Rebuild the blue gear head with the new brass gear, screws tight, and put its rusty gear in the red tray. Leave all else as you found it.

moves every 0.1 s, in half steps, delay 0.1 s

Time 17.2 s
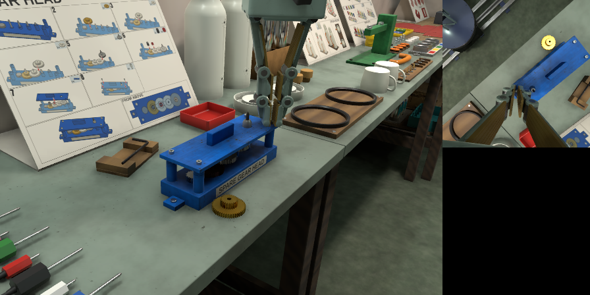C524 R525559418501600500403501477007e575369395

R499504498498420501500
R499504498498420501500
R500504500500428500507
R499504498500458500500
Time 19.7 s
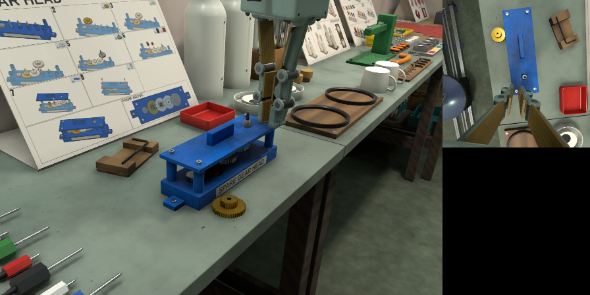C524 R525558418499600500450500587015e575369396

R500500500499580498500
R498500501500580500500
R500500500500578500500
R500500500500580500500
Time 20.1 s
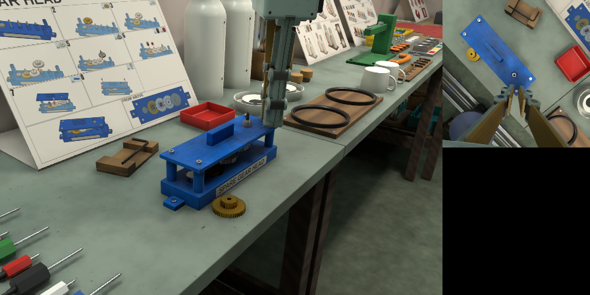C524 R525558418500600500508500600015e575369396

R500500500500580500500
R500500500500580500500
R500500500500580500500
R500500500500580500500
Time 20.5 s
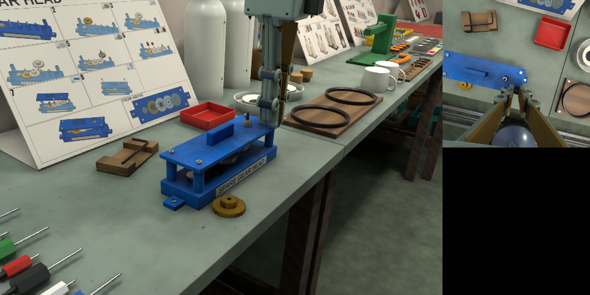C524 R525558418500600500564500577015e575369396

R500500500500578500500
R500500500500578500500
R500500500500580500500
R500500500500580500500
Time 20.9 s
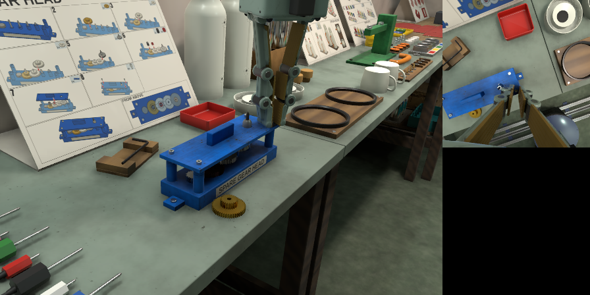C524 R525558418500600500596500527015e575369396

R500500500500580500500
R500500500500580500500
R500500500500578500500
R500500500500578500500
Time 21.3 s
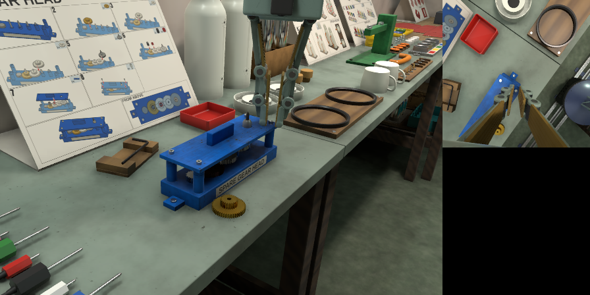C524 R525558418500600500595500468015e575369395

R500500500500580500500
R500500500500580500500
R500500500500580500500
R500500500500580500500
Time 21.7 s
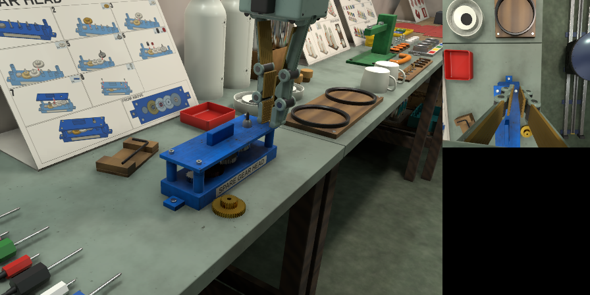C524 R525558418500600500559500419015e575369395

R500500500500578500500
R500500500500580500500
R500500500500580500500
R500500500500570500500
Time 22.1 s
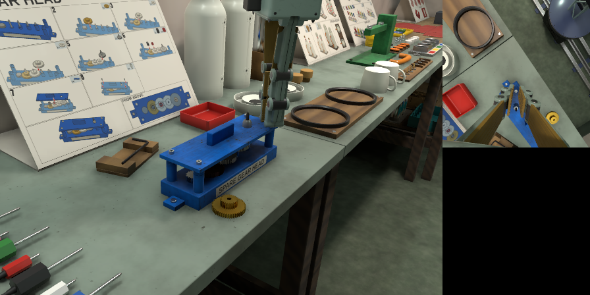C524 R525558418500600500503500400015e575369395

R500500500500540500500
hold
hold
R500500500500498500492
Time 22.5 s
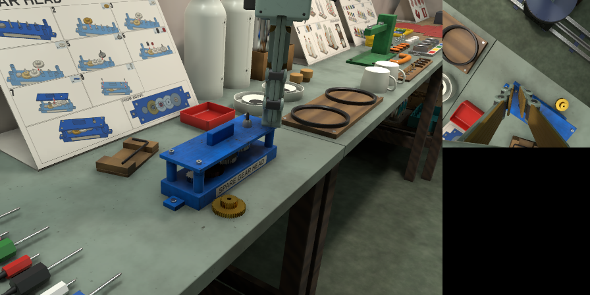C524 R525558418500600500485500401015e575369396

hold
hold
R499500498
hold
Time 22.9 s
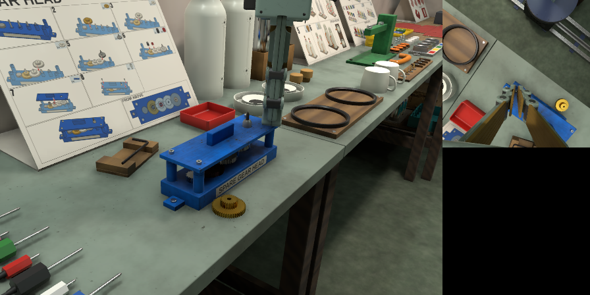C524 R525558418500600500485500401007e575369396

hold
R499500498500466500500
R499500498500432500500
R499500498500420500500
R499500498500420500500
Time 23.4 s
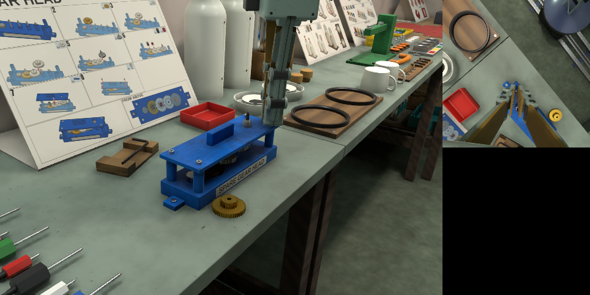C524 R525558418500600500524500403007e575369395

R499500498498418501500
R499500498498418501500
R499500498500418500500
R500500500502420499500
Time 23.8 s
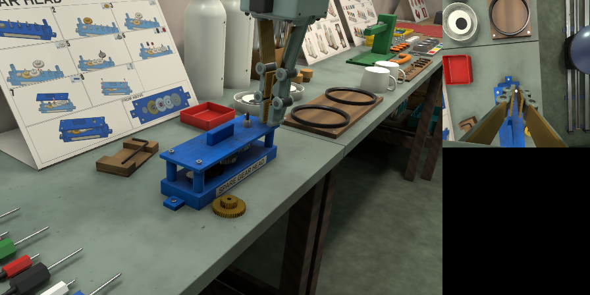C524 R525558418500600500576500435007e575369395

R500500500499420498500
R499500498499420498500
R499500498500420500500
R502500499500420500500
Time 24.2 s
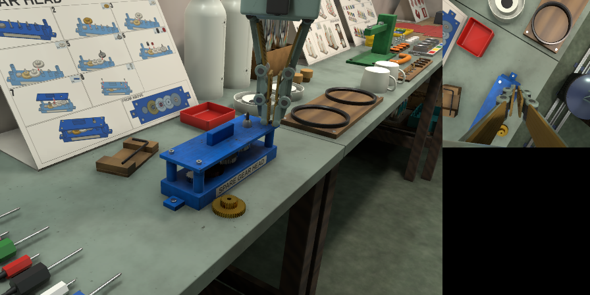C524 R525558418500600500599500490007e575369395

R500500500498420501500
R500500500500420500500
R500500500500420500500
R500502500500420500500
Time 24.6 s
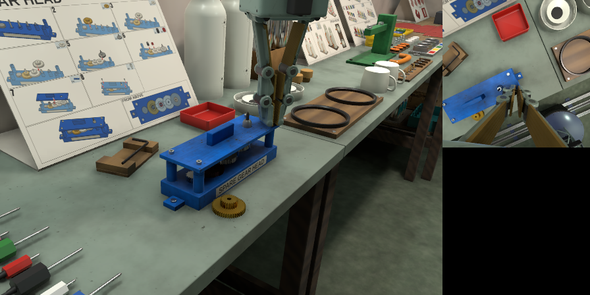C524 R525558418500600500588500548007e575369395

R500502500500420500500
R499502498500422500500
R500502500500422500500
R500502500500420500500
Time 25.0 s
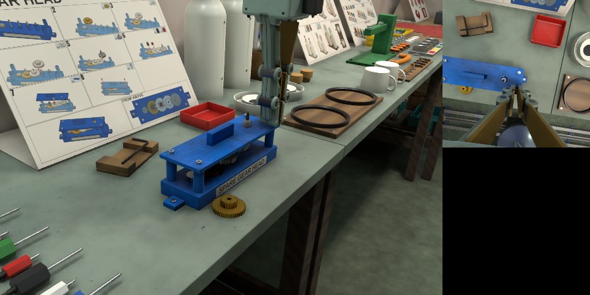C524 R525558418500600500545500589007e575369396

R500502500500420500500
R499502498500420500500
R499502498500420500500
R499502498500420500500
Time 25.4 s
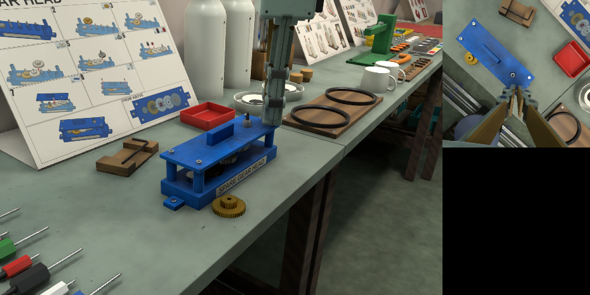C524 R525558418500600500486500599007e575369396

R500502500500422500500
R499502498500420500500
R499502498500420500500
R499502498500420500500
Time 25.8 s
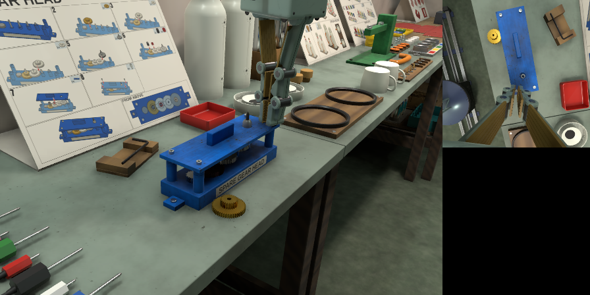C524 R525558418500600500432500573007e575369396

R499502498500420500500
R501502497500420500500
R501502497498420501500
R501502497498420501500
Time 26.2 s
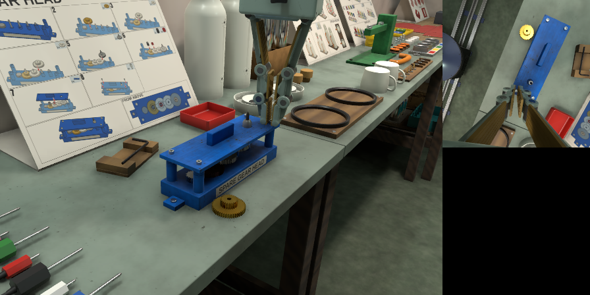C524 R525558418500600500402500521007e575369395

R502502499500420500500
R502502499500420500500
R501502497500420500500
R501502497500420500500
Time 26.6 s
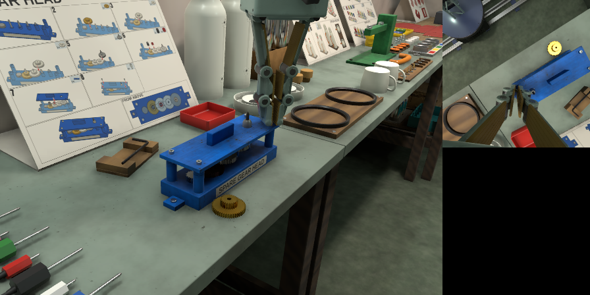C524 R525558418500600500408500462007e575369395

R499502498499420498500
R500502500499430498507
R500502500500460500500
hold
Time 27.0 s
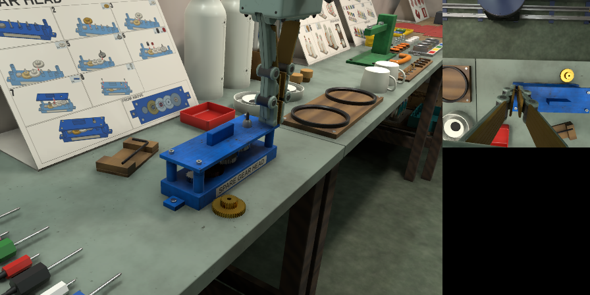C524 R525558418500600500436500424012e575369395

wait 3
R500500500
hold
hold
R500500500500534500500
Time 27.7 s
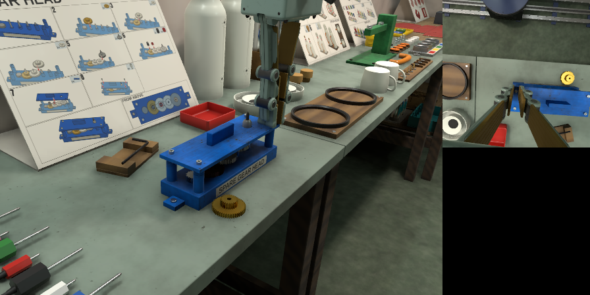C524 R525558418500600500435500424014e575369395

R500500500500568500500
R500500500500580500500
R500500500500580500500
R500500500500580500500
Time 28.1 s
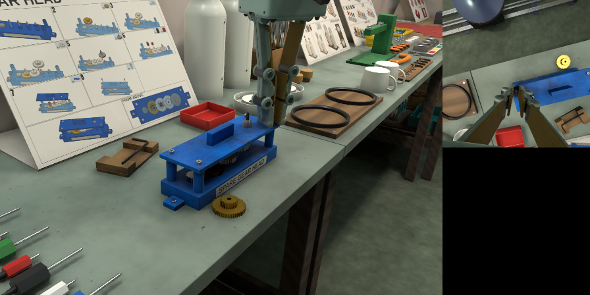C524 R525558418500600500408500462014e575369395

R500500500500580500500
R500500500500578500500
R500500500500578500500
R500500500500580500500
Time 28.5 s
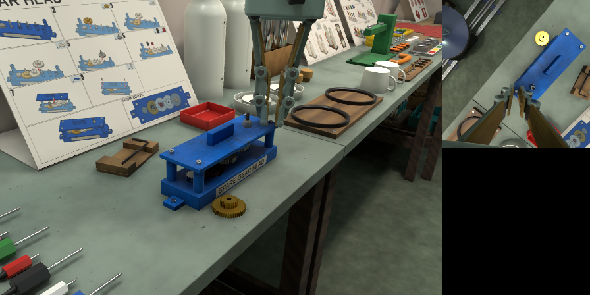C524 R525558418500600500402500521014e575369395

R500500500500580500500
R500500500500580500500
R500500500500580500500
R500500500500578500500
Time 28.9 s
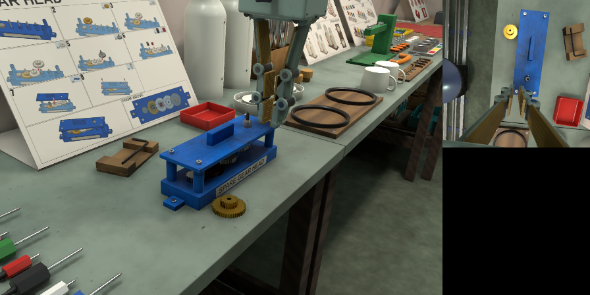C524 R525558418500600500432500573014e575369395

R500500500500578500500
R500500500500580500500
R500500500500580500500
R500500500500580500500
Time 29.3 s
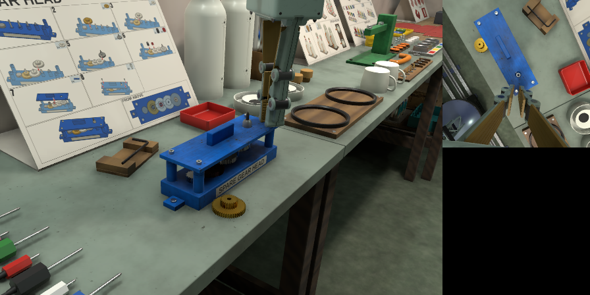C524 R525558418500600500485500599014e575369396

R500500500500580500500
R500500500500578500500
R500500500500580500500
R500500500500580500500
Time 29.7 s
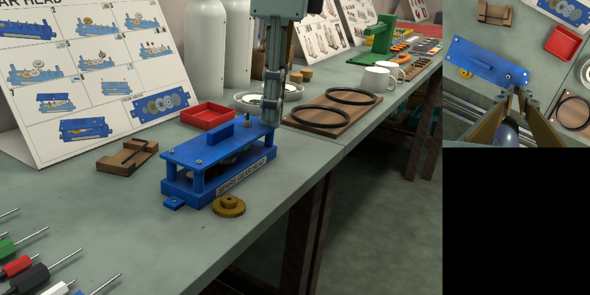C524 R525558418500600500544500590014e575369396

R500500500500580500500
R500500500500578500500
R500500500500580500500
R500500500500580500500
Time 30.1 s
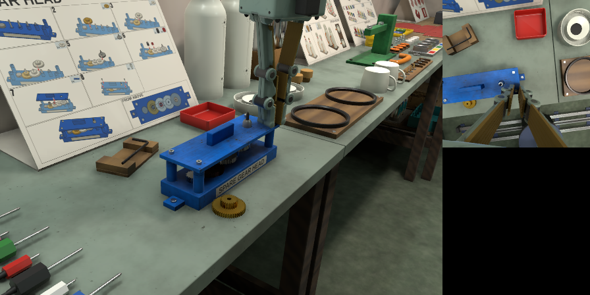C524 R525558418500600500587500549014e575369396

R500500500500580500500
R500500500500580500500
R500500500500578500500
R500500500500578500500
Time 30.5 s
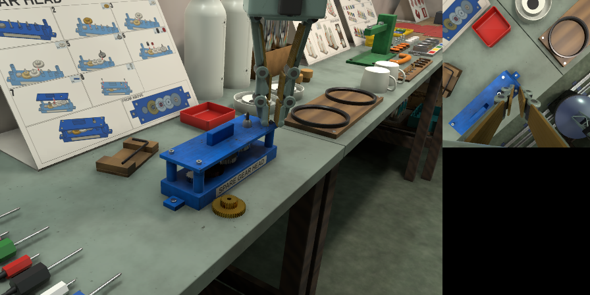C524 R525558418500600500599500490014e575369395

R500500500500580500500
R500500500500580500500
R500500500500580500500
R500500500500580500500
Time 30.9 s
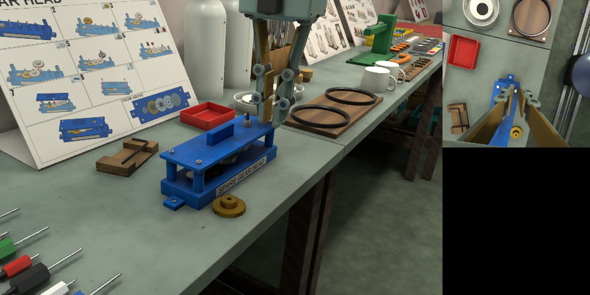C524 R525558418500600500576500435014e575369396

R500500500500580500500
R500500500500580500500
R500500500500578500500
R500500500500578500500
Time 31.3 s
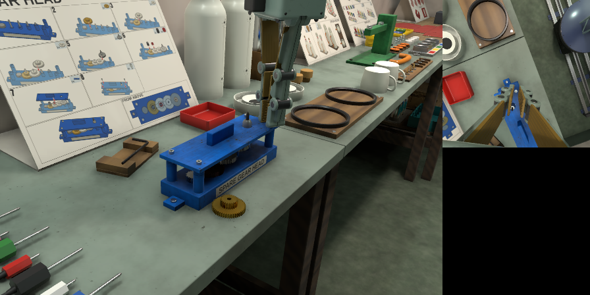C524 R525558418500600500525500403014e575369396

R500500500500570500500
R500500500500540500500
hold
hold
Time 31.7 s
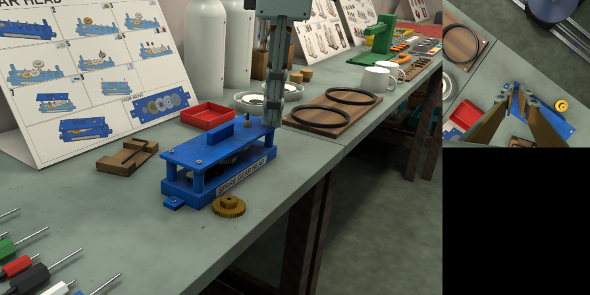C524 R525558418500600500485500401014e575369396

R500500500500498500493
hold
hold
hold
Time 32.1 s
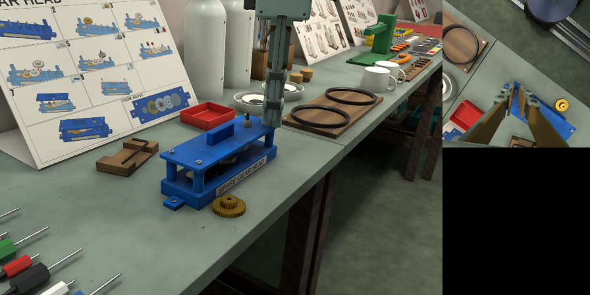C524 R525558418500600500486500401008e575369396

hold
hold
R499500498500500500497
hold
hold
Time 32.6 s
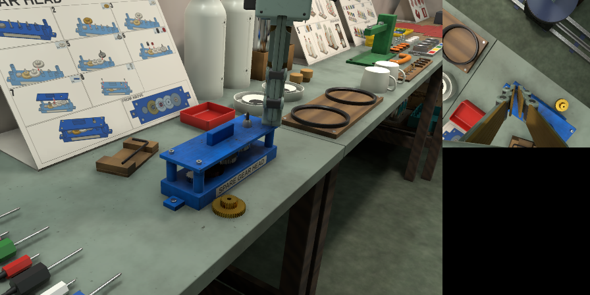C524 R525558418500600500486500401007e575369396

R499500498500466500500
R499500498500432500500
R499500498500420500500
R499500498500420500500
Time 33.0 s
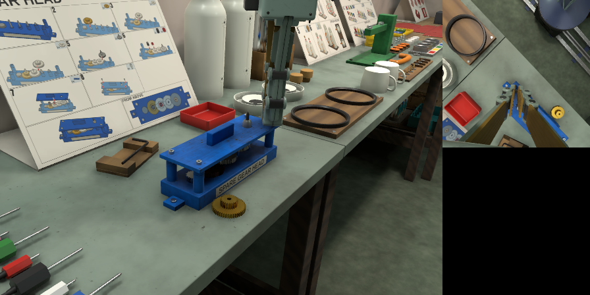C524 R525558418500600500517500402007e575369395

R499500498500420500500
R499500498500418500500
R499500498500418500500
R499500498497418499500
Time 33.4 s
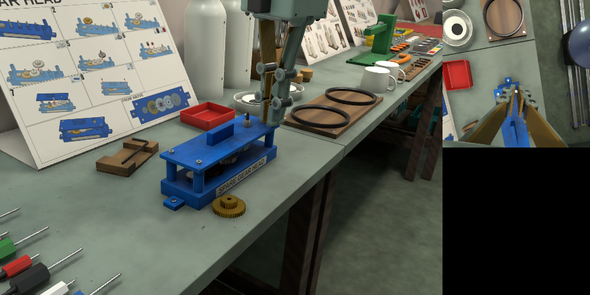C524 R525558418500600501570501429007e575369395

R499500498497420499500
R499500498500420500500
R501500497503418501500
R501500497500418500500
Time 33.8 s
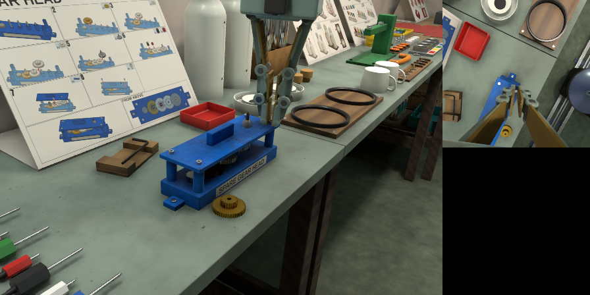C524 R525558418500600500598500481007e575369395

R501500497497420499500
R501500497499420498500
R501500497500420500500
R501500497500418500500
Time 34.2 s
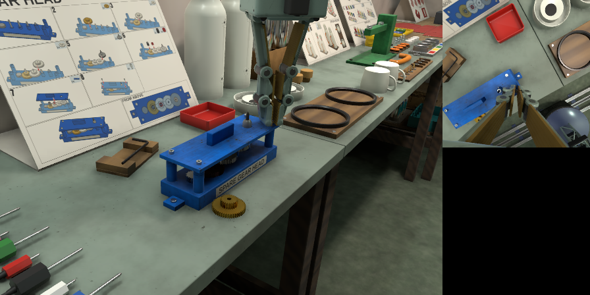C524 R525558418500600500591500541007e575369395

R501500497500420500500
R501500497500420500500
R501500497499420498500
R502500499499420498500
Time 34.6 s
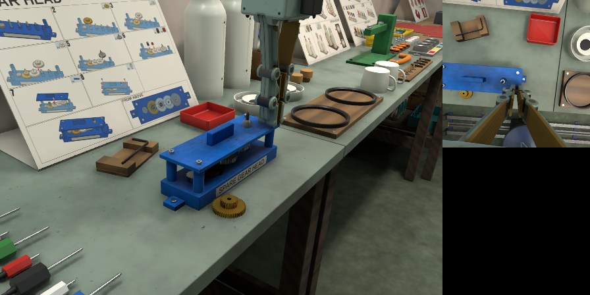C524 R525558418500600500552500586007e575369395

R502500499500420500500
R502500499500420500500
R502500499500418500500
R502500499499418498500
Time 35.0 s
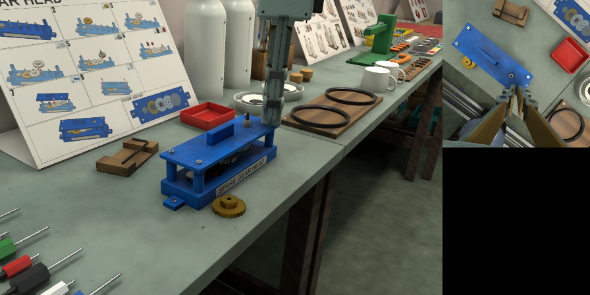C524 R525558418500600500494500600007e575369395

R502500499499420498500
R502500499500422500500
R502500499500420500500
R502502499500420500500
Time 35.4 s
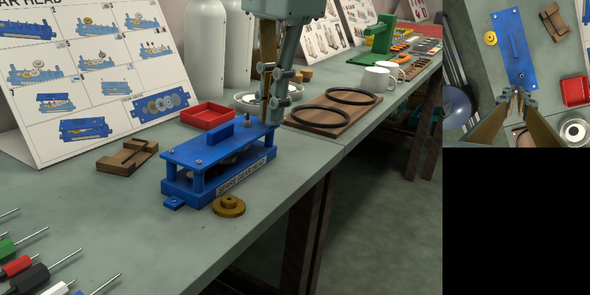C524 R525558418500600500438500578007e575369395

R502502499500420500500
R500502500500422500500
R500502500502420499500
R500502500500420500500
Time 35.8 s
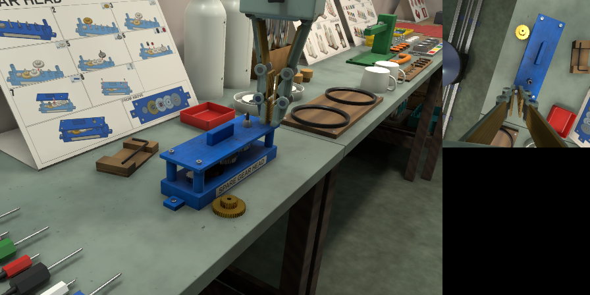C524 R525558418500600500404500529007e575369395

R500502500500420500500
R500502500500422500500
R500502500500420500500
R500502500500420500500
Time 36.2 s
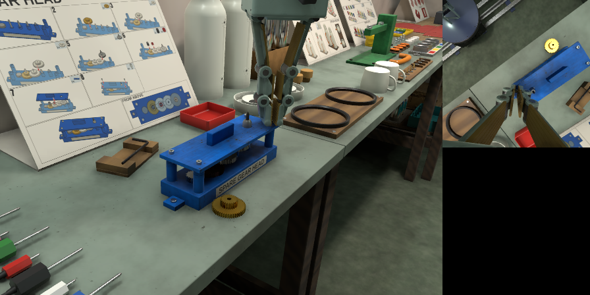C524 R525558418500600500405500469007e575369395

R500502500500420500500
R500502500500430500507
R500502500500462500500
hold
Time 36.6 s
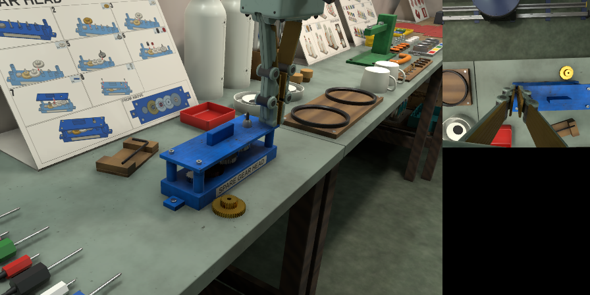C524 R525558418500600500434500425007e575369395

R500502500500500500500
hold
hold
hold
R500500500500534500500
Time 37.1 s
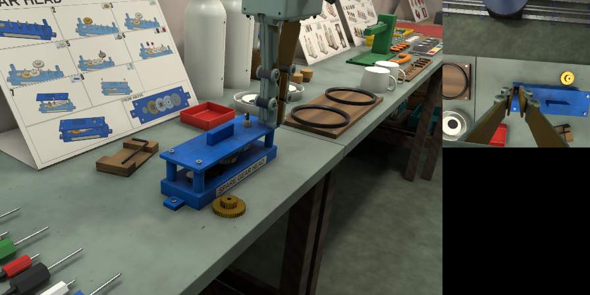C524 R525558418500600500435500424014e575369396

R500500500500568500500
R500500500500580500500
R500500500500580500500
R500500500500580500500
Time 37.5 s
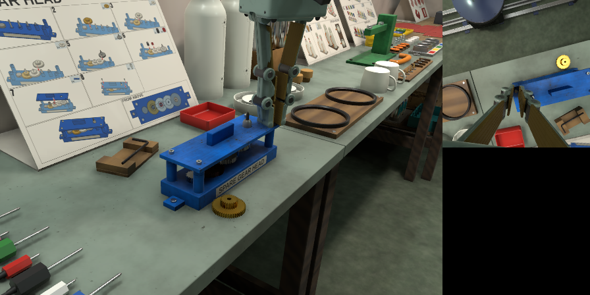C524 R525558418500600500408500462014e575369396

R500500500500580500500
R500500500500580500500
R500500500500580500500
R500500500500578500500
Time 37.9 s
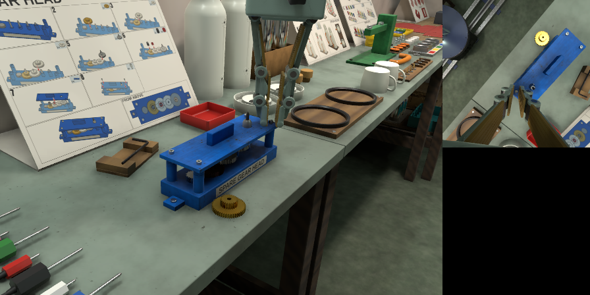C524 R525558418500600500402500522014e575369395

R500500500500578500500
R500500500500580500500
R500500500500580500500
R500500500500580500500
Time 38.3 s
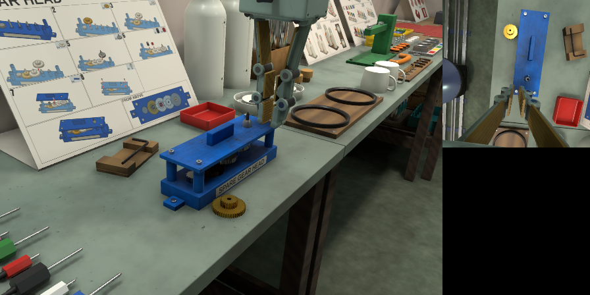C524 R525558418500600500432500573014e575369395

R500500500500580500500
R500500500500580500500
R500500500500580500500
R500500500500578500500
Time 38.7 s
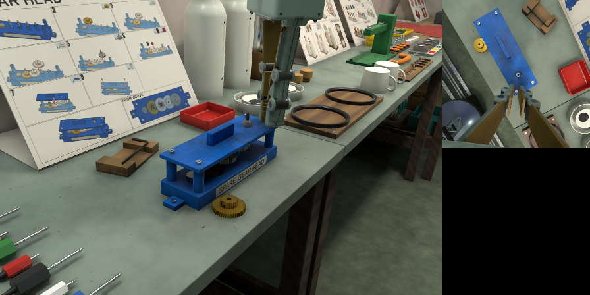C524 R525558418500600500486500599014e575369395

R500500500500578500500
R500500500500580500500
R500500500500580500500
R500500500500580500500
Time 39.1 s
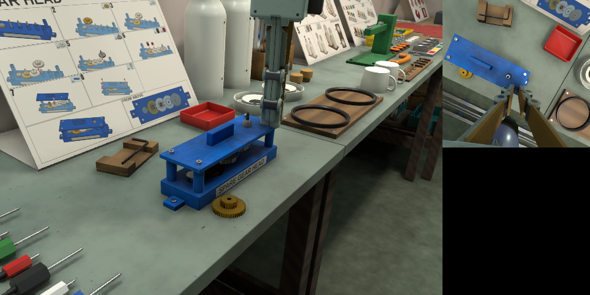C524 R525558418500600500545500589014e575369395

R500500500500580500500
R498500501498580501500
R498500501498578501500
R500500500500578500500
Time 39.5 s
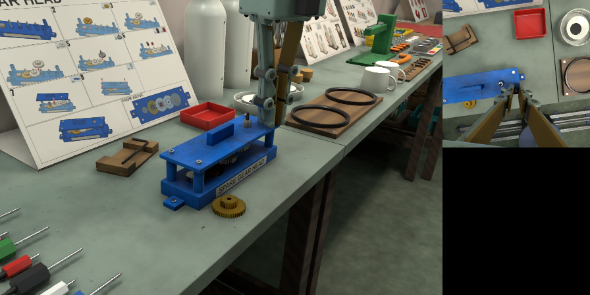C524 R525558418500600500588500548014e575369396

R499500498500580500500
R500500500500580500500
R500500500500580500500
R500500500500580500500
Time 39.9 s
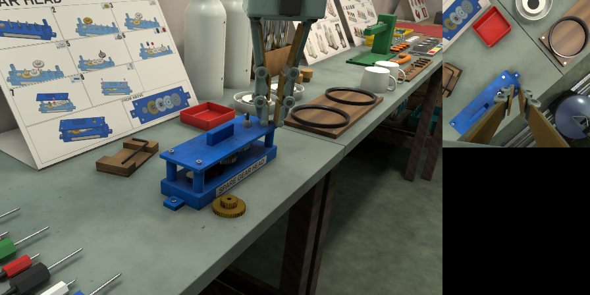C524 R525558418500600500599500490014e575369396

R500500500500580500500
R500500500500578500500
R500500500500578500500
R500500500500580500500
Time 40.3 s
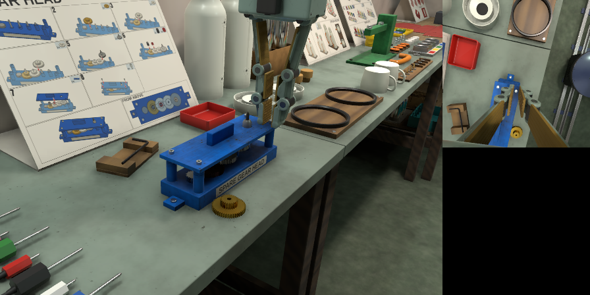C524 R525558418500600500576500435014e575369395

R500500500500580500500
R500500500500578500500
R500500500500578500500
R500500500500580500500
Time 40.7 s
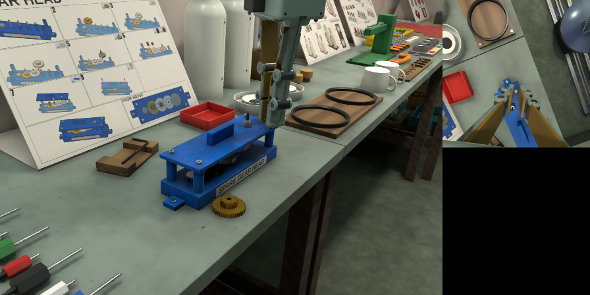C524 R525558418500600500526500403014e575369396

R500500500500570500500
R500500500500540500500
hold
hold
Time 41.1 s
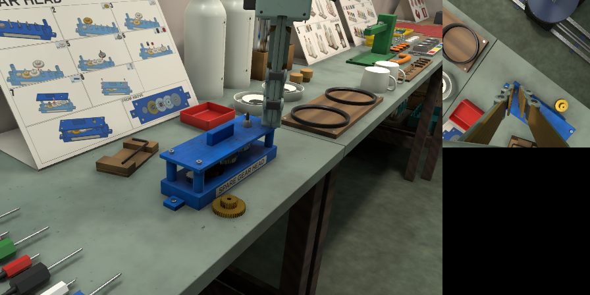C524 R525559418500600500485500401014e575369396

R500500500500498500492
hold
hold
hold
